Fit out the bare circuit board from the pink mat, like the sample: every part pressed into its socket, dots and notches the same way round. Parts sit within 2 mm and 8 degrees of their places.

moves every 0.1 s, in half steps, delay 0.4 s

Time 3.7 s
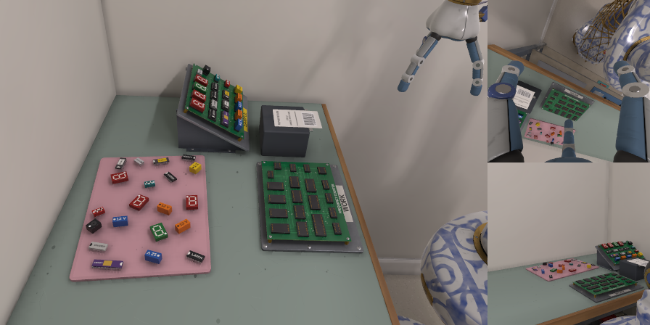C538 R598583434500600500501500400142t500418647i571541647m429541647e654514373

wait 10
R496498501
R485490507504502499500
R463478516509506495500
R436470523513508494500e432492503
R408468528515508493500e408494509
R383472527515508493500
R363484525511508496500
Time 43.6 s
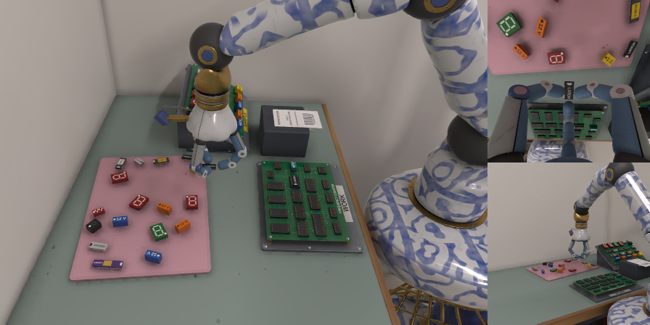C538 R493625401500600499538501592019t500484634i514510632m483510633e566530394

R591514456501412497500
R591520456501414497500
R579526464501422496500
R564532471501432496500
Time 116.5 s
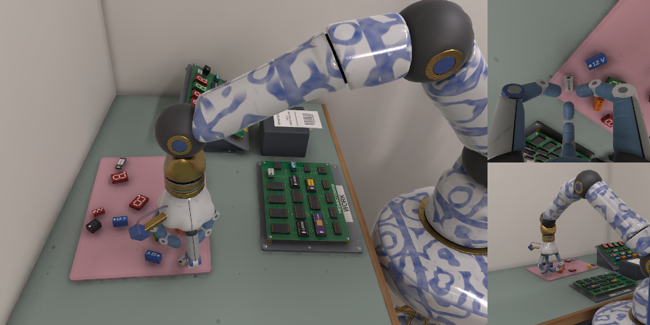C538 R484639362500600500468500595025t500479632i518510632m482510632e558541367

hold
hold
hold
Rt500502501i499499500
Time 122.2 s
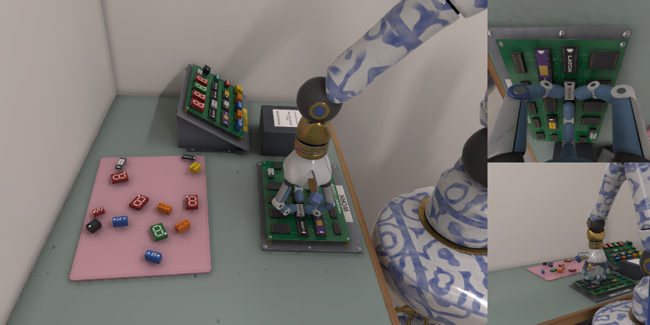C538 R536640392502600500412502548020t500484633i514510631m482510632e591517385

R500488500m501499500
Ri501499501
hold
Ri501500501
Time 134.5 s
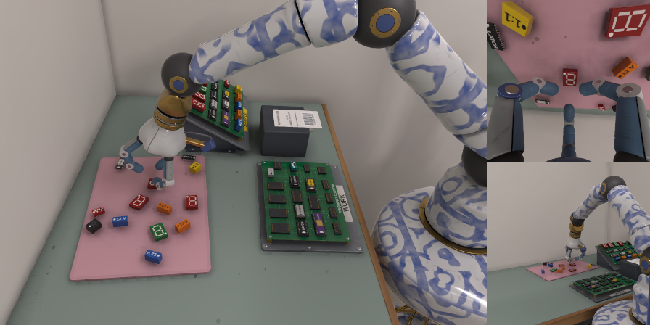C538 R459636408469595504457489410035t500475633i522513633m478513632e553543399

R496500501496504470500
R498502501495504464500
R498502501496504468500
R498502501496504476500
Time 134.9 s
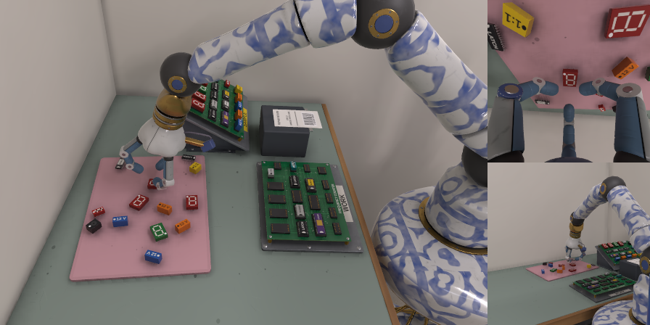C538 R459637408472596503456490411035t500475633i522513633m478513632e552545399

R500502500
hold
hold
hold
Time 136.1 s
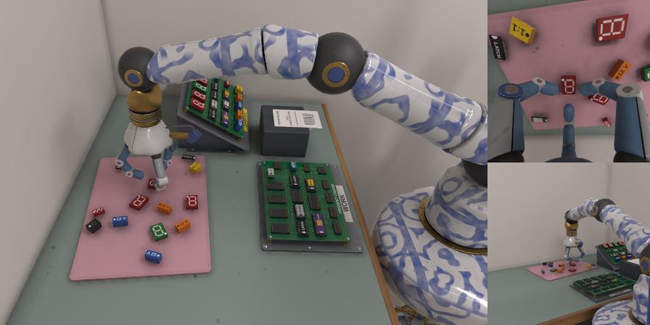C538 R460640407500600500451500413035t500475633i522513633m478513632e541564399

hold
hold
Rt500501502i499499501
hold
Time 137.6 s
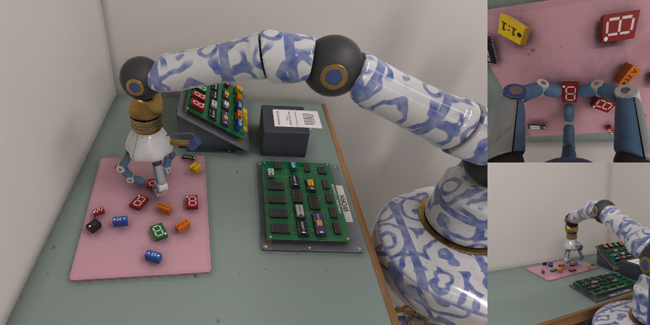C538 R460644407500600500451500413030t500480632i519513632m478513632e540565399

R500494500
R500486500
R500468500
R502456499
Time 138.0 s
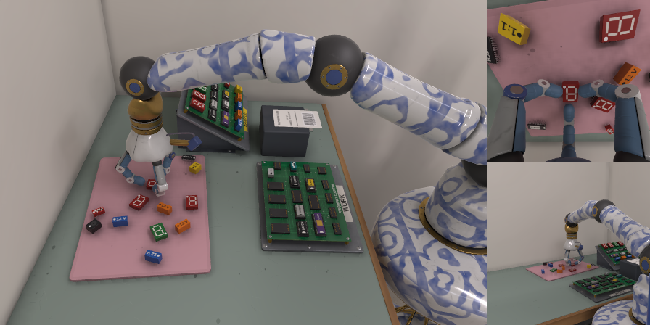C538 R460643407500600500451500413029t500481632i519513632m478513632e540565399

R502468499
R500488500
hold
hold
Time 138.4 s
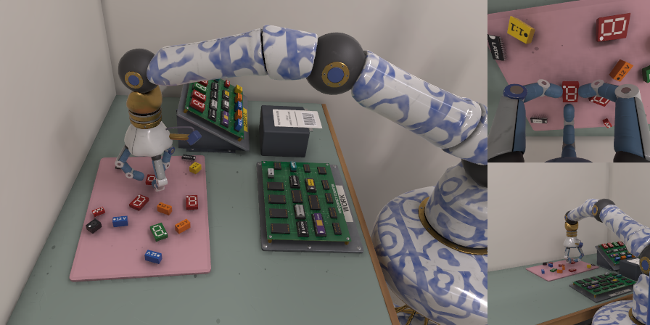C538 R460639407499600500451500413029t500481632i519513632m478513632e540564399

R513480496
R529460493
R556450484500498500500
R585458477e570392484
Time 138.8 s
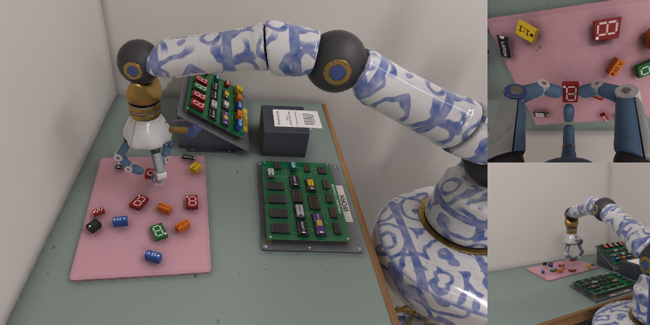C538 R460636407499600500451500413029t500481632i519513632m478513632e541563399

R608468471497498499500e588388480
R622476469
R626488468
R626496468497500499500
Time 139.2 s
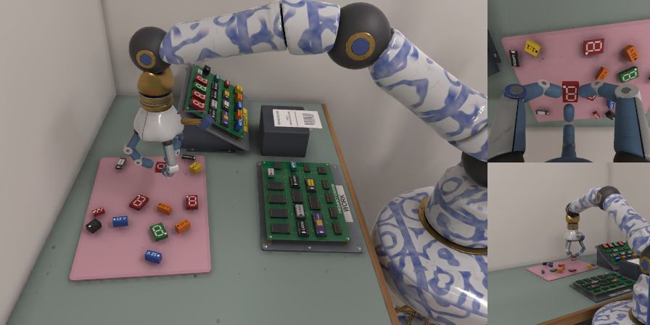C538 R468628405499600500452500412029t500481632i519513632m478513632e547552398

R626506468
R622514469
R607524472499498496500
R589532477
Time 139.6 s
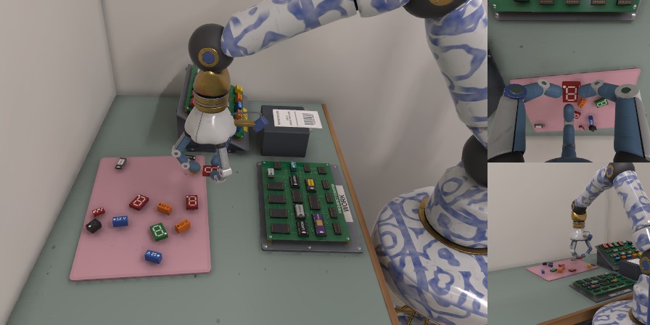C538 R493624398499600499452498412029t500481632i519513632m478513632e567530394

R562536484
R533534491497500499500
R513522496
hold
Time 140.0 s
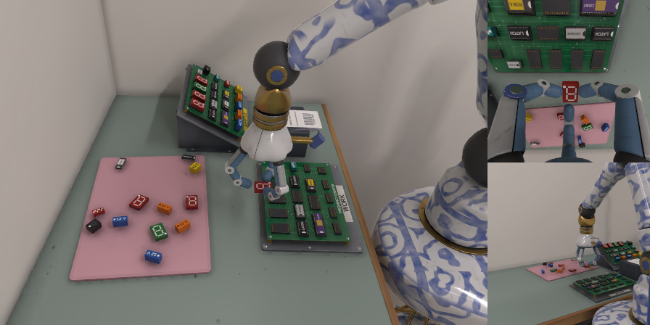C538 R518628392499600498453497412029t500481632i519513632m478513632e585519391

hold
hold
R499508498
R499516496
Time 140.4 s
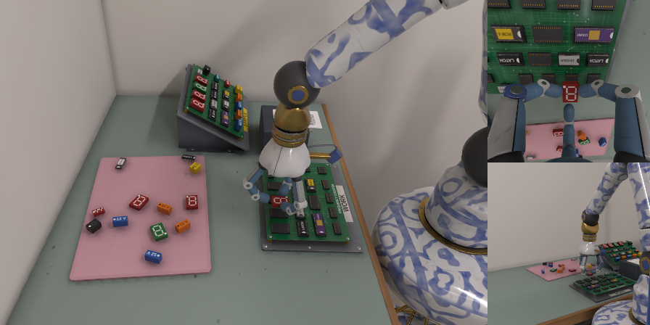C538 R525634390499600497453497412029t500481632i519513632m478513632e588518391

R499520496
R499516498
R500512500
R500508500
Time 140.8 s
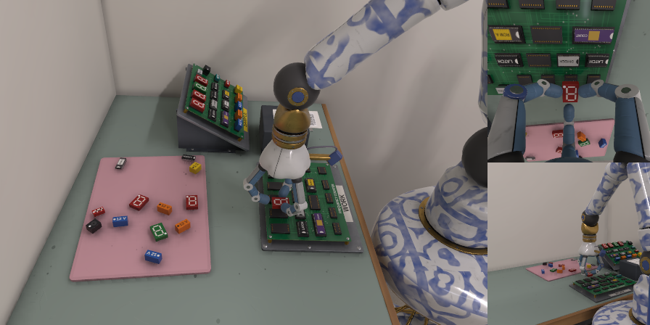C538 R525635390499600497453497412029t500481632i519513632m478513632e588518391

R500506500
R500506500
hold
hold
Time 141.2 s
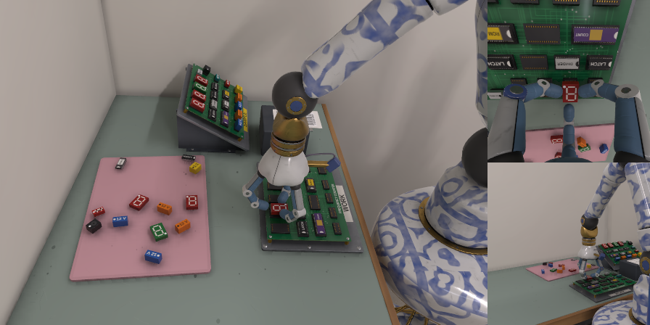C538 R524638389499600497453497412029t500481632i519513632m478513632e585519391

hold
Rt500502499i498498499
Rt500499500i499500500
R499500498i501500500m499501500
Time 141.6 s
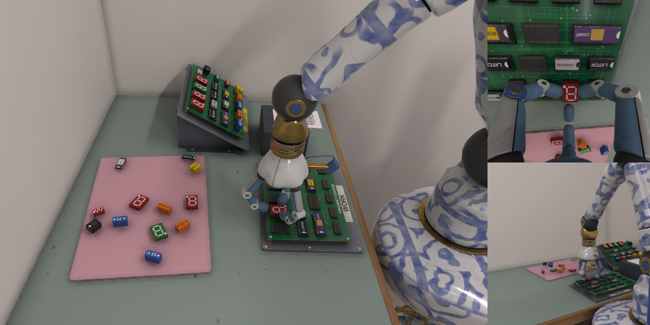C538 R524639389499600497453497412029t500481632i519513632m478513632e584520391

Rt500498500i502501500m498501500
R499496498t500498500
R500492500t500496500i501500500m500499500
R500488500t500496500i501499500m501499500
R500486500
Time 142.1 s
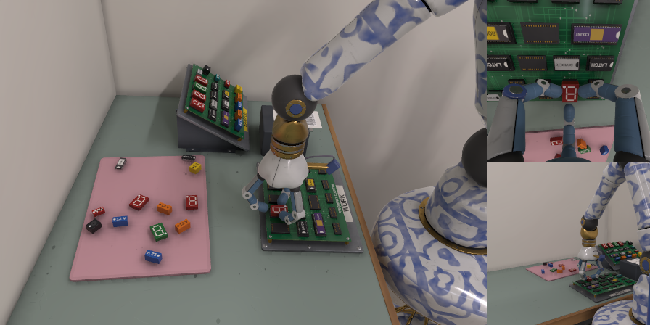C538 R524639389499600497453497412030t500480632i519513632m477513633e584520391

R500490500t500498501i501499501
hold
hold
R504500499504500499500t500503500i498498500m502499500
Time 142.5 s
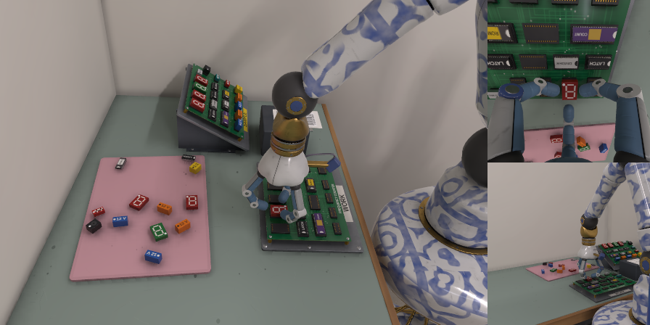C538 R524637389499600497453497412034t500476632i521513632m477513632e585519391

R503500497508500499500t500509500i493496500m507496500
R503500497t500512500i490494500m510494500
Rt500499499i499499499m501499499
Rt500501498i496498497m504498497
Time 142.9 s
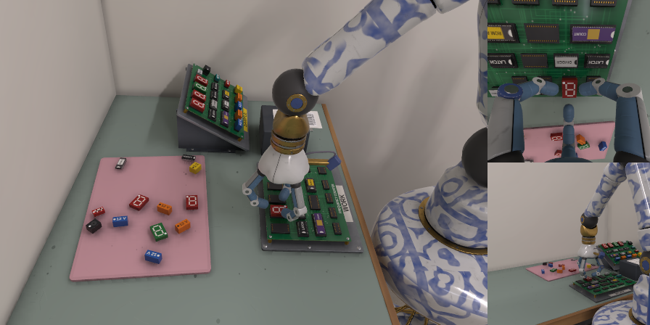C538 R524637389499600497453497412035t500475633i522513633m477513632e586519391

Rt500502500i496498500m504498500
Rt500503501i497498501m503498501
Rt500503501i498499501m503498501
Rt500501499i498499499m502499499
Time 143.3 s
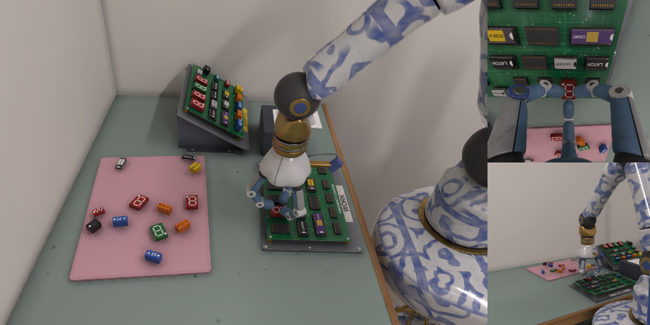C538 R525637389499600500453500412021t500482632i515509632m484509632e586519390

Rt500504497i494497496m506497496
R500504500t500501500i499500500m501500500
R500510500t500502500i498498499m502499499
R500518500t500500501i502501502m498501502
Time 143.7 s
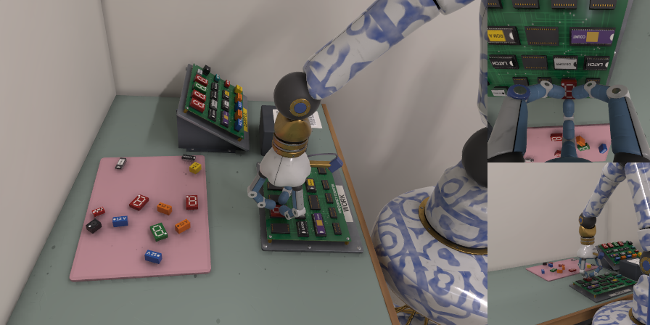C538 R525637389499600500453500412013t500485633i512507633m488507632e586519390

R500522500t500500501
R500524500i502501502m498501502
R498530501t500498502
R500530500499500498500t500501501i498499501m502499500
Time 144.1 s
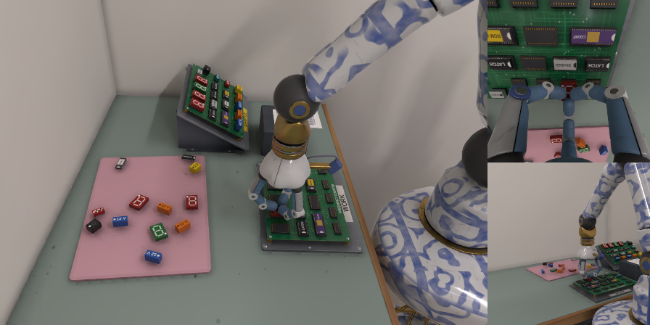C538 R525638388500600500453500412007t500488631i509505631m490506631e586519390

Rt500503500i495497498m505497498
Rt500504500i494496498m506496498
hold
R500520500
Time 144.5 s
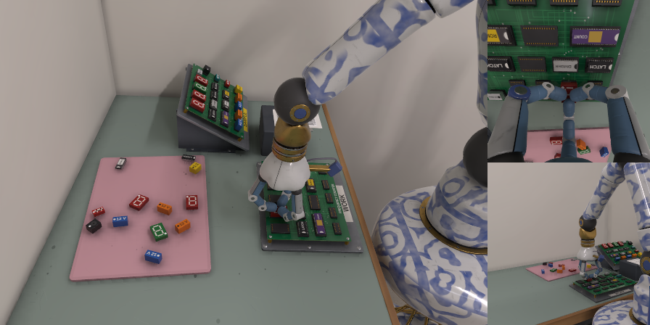C538 R525639389499600500453500412007t500488629i509505629m490506629e584519390

R500504500t500499503i499500502m501499502
R500488500t500496504i504503504m497502504
R500476500t500494505i507505505m494504505
R500470500t500495503
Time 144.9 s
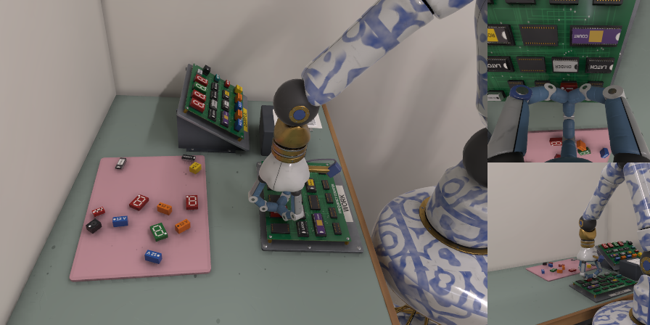C538 R525640389499600500453500412000t500491627i506503627m493504627e584520390

R502466499
R500468500
R500478500
hold
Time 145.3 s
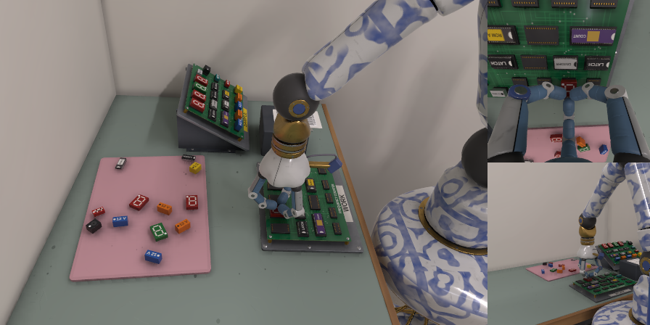C538 R525636389500600500453500412010t500486632i511506631m489507632e586519390

hold
hold
B500497500
B500486500
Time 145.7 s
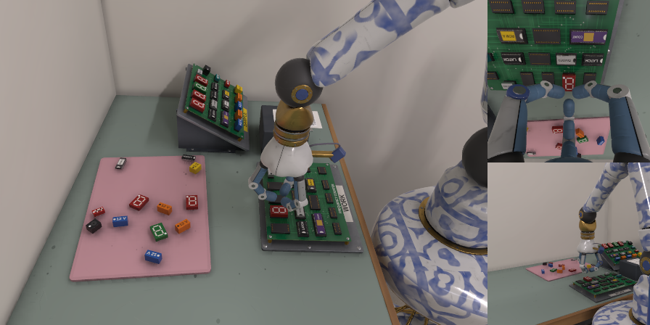C538 R525631389500600500453500412014t500484632i513507632m487508633e590518390

B500473500
B501466500
B501470500
B500481500
hold
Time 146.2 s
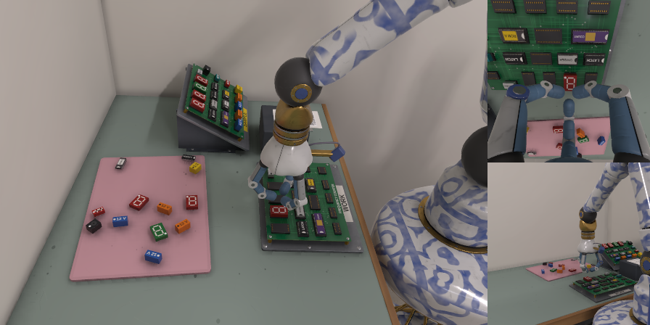C538 R525631390500600500453500412014t500484632i513507632m487508633e590518392

hold
hold
hold
hold
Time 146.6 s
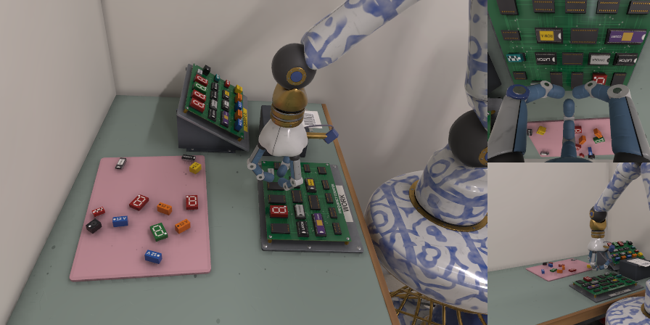C538 R524631403500600500453500412014t500484632i513507632m487508633e589518404

hold
R482488504501500502500t500498500i503502500m497501500
R461476510499502504500t500492500i508504500m492504500
R436476517499502509500t500487500i512507500m488507500
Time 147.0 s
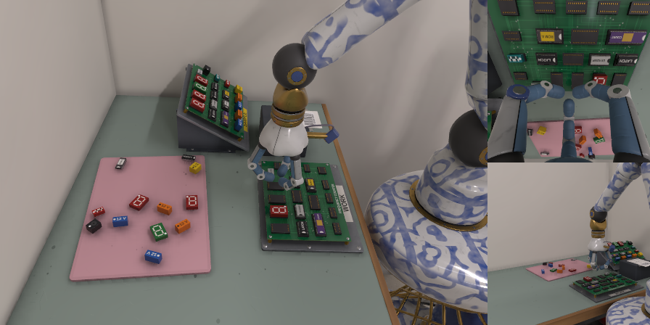C538 R525631403500600500453500412014t500484632i513507632m487508633e589518404

R414480519499504511500t500487501i511507500m488507500
R394484524500504513500
R385490527500504513500t500496500i504502500m496502500
R383494529500504513500
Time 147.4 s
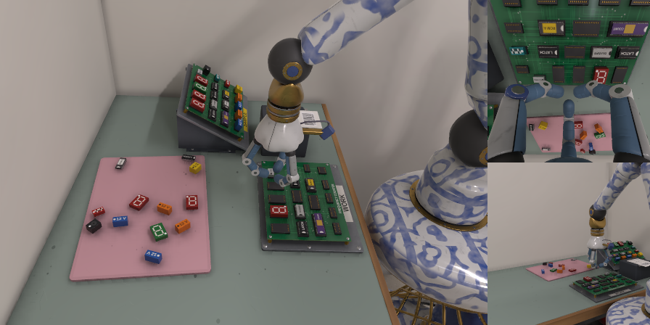C538 R521628404498600500453499412021t500481633i516509632m484509633e589518404

R381498528501504515500
R381502528501504515500
R381504528501504515500
R381506530501504516500
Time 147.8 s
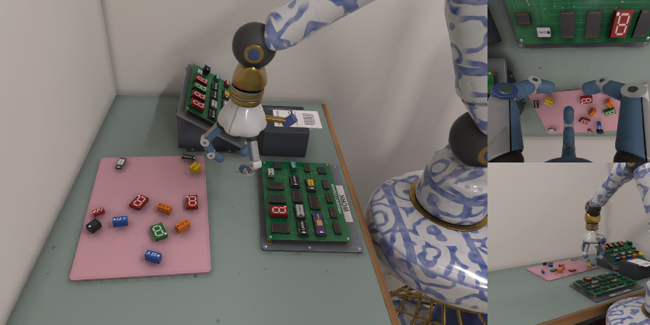C538 R499625409491600500451495413046t500469633i526516632m473516633e577523406

R381510530501504516500
R383516527501504516500
R385522527501506515500
R397526525501504515500
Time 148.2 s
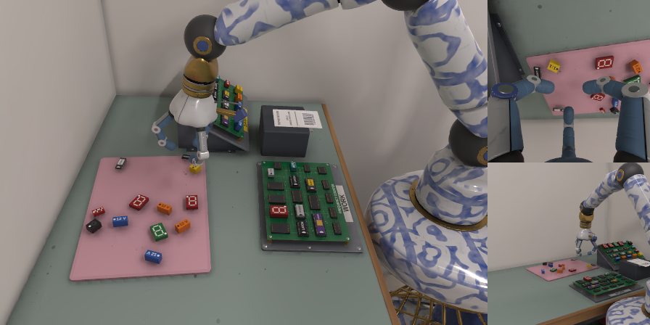C538 R474625415482598500449491415047t500468633i527515632m473516633e562534409

R413532522502504514500
R439536513501502510500
R466534507501502508500
R484520503
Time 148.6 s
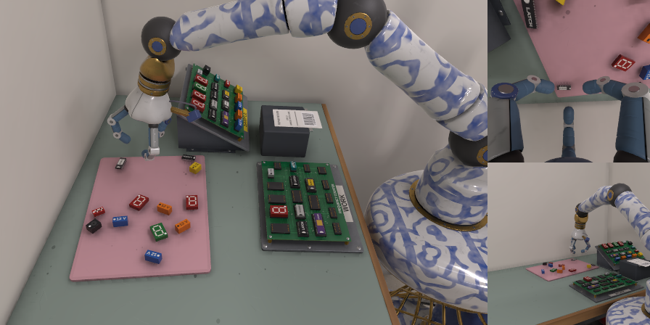C538 R449628420473596501447486416047t500468633i527515632m473516633e546553412

hold
hold
hold
R500508500
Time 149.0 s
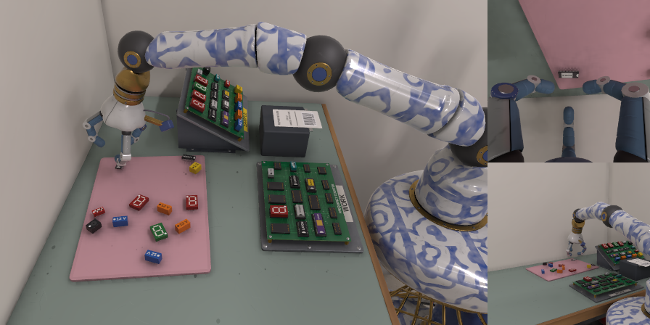C538 R436636424467594502447483417047t500468633i527515632m473516633e537571413

R497518499
R497524499
R500524500
R503520501
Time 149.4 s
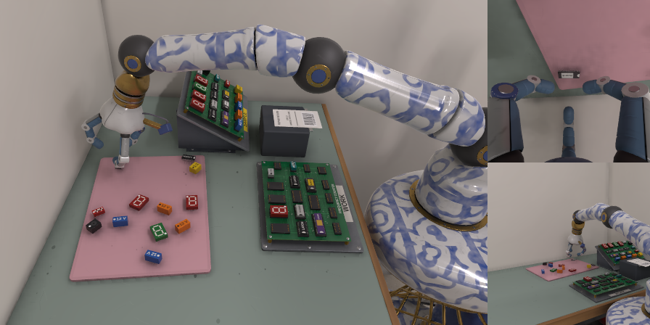C538 R435636424466594503446483417047t500468633i527515632m473516633e537572413

R500516500
hold
hold
hold
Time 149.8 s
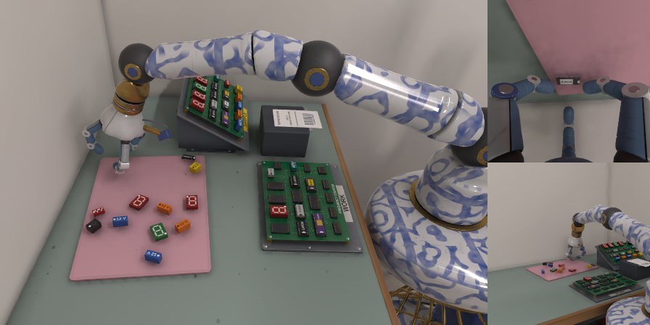C538 R435641424466594503446483417047t500468633i527515632m473516633e537573413

Rt500504499i499499501
Rt500501502
Rt500501502
Rt500504499i497499499
Rt500505499i497499499
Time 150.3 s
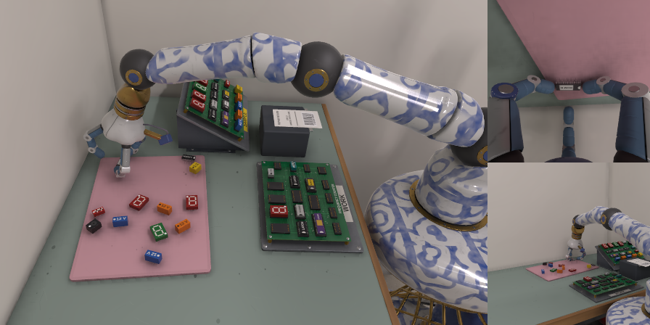C538 R435643424466594503446483417047t500468633i527515632m473516633e537574413

Rt500504499i497499499
Rt500504499i497498499
Rt500504499
hold
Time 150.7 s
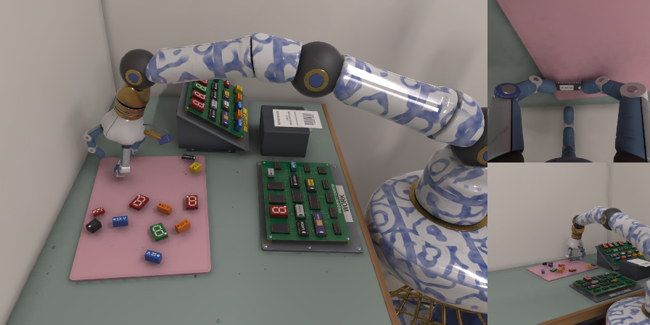C538 R435643424466594503446483417044t500471634i526515633m473516633e537574413

hold
R500496500
R500488500
R501470502
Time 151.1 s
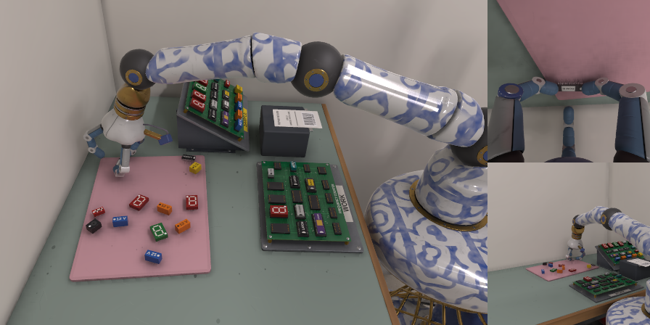C538 R435643424466594503446483417042t500474633i525516633m473516633e537574413

R501458502
R500470500
hold
hold
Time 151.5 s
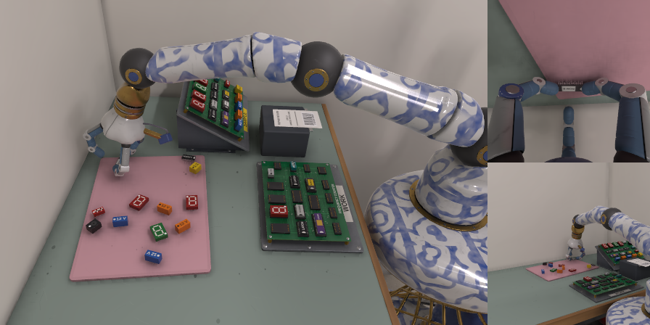C538 R434642424466594503446483417042t500474634i525516633m473516633e537573413

hold
hold
hold
R511492494
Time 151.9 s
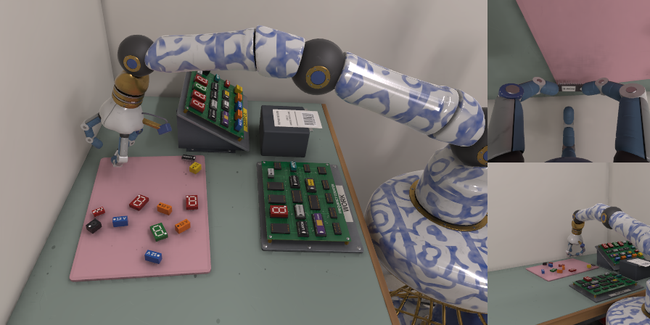C538 R434636424466594503447483417042t500474634i525516633m473516633e537572413

R524486488
R540484481
R553490475
R562496470
R567502468
R564510471
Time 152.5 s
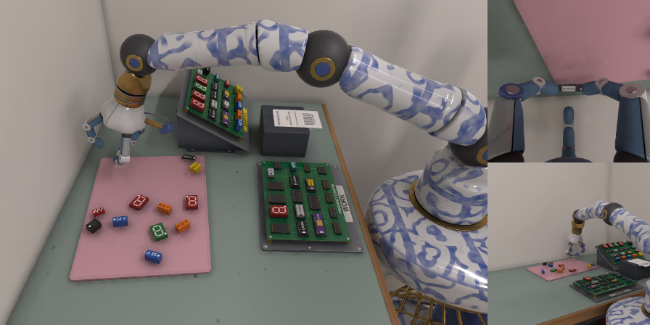C538 R437635422466594503447483417042t500474634i525516633m473516633e539566413

R553514475
R534520483
R520526489
R509528495
